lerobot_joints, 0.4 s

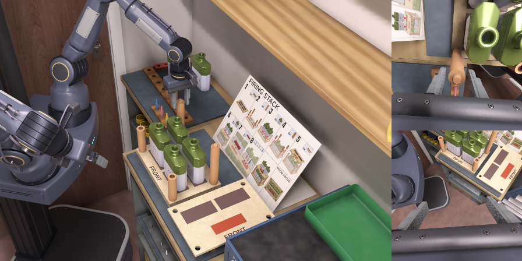R joints -9 -3 -33 81 13 100 -102, 350 -340 440, 10 54 -84, 98 -18 0, 110. L joints -7 27 -2 97 -22 59 -34, 475 206 206, 1 -1 -100, -78 -63 0, 40. Torso joints 567. Base. Camera 789 -1114 1300, -14 73 -67, 98 20 1
{"right_j1.pos": -9.2, "right_j2.pos": -2.6, "right_j3.pos": -33.3, "right_j4.pos": 81.1, "right_j5.pos": 12.6, "right_j6.pos": 100.3, "right_j7.pos": -102.3, "right_grip.pos": 100, "left_j1.pos": -6.6, "left_j2.pos": 27.2, "left_j3.pos": -1.7, "left_j4.pos": 96.9, "left_j5.pos": -21.8, "left_j6.pos": 59.2, "left_j7.pos": -34.4, "left_grip.pos": 37, "t1.pos": 567.4, "forward.pos": 0.0, "left.pos": 0.0, "turn_left.pos": 0.0}

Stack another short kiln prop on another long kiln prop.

{"right_j1.pos": -9.2, "right_j2.pos": -2.5, "right_j3.pos": -33.3, "right_j4.pos": 81.1, "right_j5.pos": 12.7, "right_j6.pos": 100.3, "right_j7.pos": -102.3, "right_grip.pos": 100, "left_j1.pos": -3.4, "left_j2.pos": 19.8, "left_j3.pos": -2.0, "left_j4.pos": 95.6, "left_j5.pos": -20.6, "left_j6.pos": 66.1, "left_j7.pos": -41.1, "left_grip.pos": 37, "t1.pos": 567.3, "forward.pos": 0.0, "left.pos": 0.0, "turn_left.pos": 0.0}
